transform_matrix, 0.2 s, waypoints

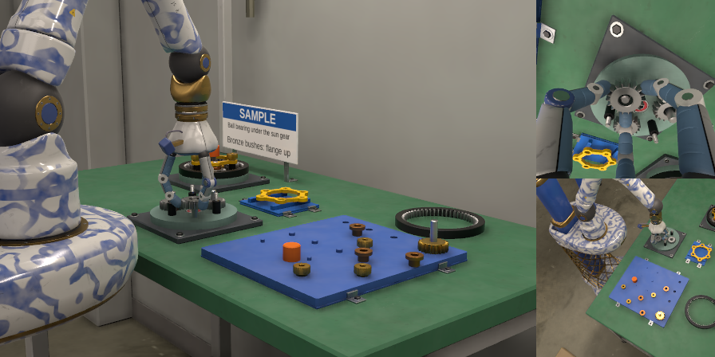R 422 116 880, 1 0 -100, 7 100 0, 41, tips 0 -29 146, 25 15 146, -25 14 147. Base. Camera -350 -1003 1223, 63 74 -22, 76 -65 0
matrix: -0.997 0.073 0.009 0.422 0.073 0.997 0.002 0.116 -0.009 0.003 -1.000 0.880; gripper: 0.041; thumb: 0.000 -0.029 0.146; index: 0.025 0.015 0.146; middle: -0.025 0.014 0.147
base: 0.000 0.000 0.000

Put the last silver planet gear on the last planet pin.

matrix: -0.997 0.073 0.011 0.422 0.073 0.997 0.003 0.116 -0.011 0.003 -1.000 0.868; gripper: 0.027; thumb: 0.000 -0.015 0.142; index: 0.010 0.006 0.140; middle: -0.010 0.003 0.140
